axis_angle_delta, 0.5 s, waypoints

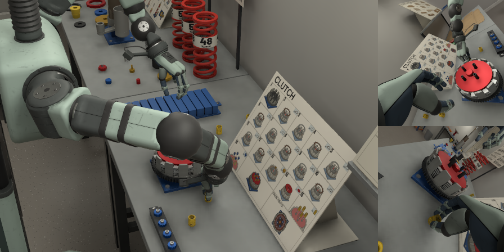R 430 -189 27, 0 0 -100, 25 97 0, 11, tips 13 28 105, 20 51 106, 5 51 105, -8 34 51. L 420 70 192, -2 -18 -98, -64 76 -12, 30, tips 12 -18 104, 20 -61 106, 6 -61 105, -8 -34 55. Base. Camera 7 -1276 1054, 27 78 -57, 94 -33 -1

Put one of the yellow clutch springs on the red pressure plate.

right position: 0.0 1.8 6.5; rotation: 0.11 -0.48 0.87 0.2; gripper: 0.0; thumb: 0.1 1.5 -0.5; index: -0.1 -0.8 -0.3; middle: 0.0 -0.7 -0.3; ring: 0.0 0.1 -0.3
left position: 0.0 0.1 0.0; gripper: 3.0; thumb: 0.0 0.0 0.0; index: 0.0 0.0 0.0; middle: 0.0 0.1 0.0; ring: 0.0 0.0 -0.1
base: 0.0 0.0 0.0
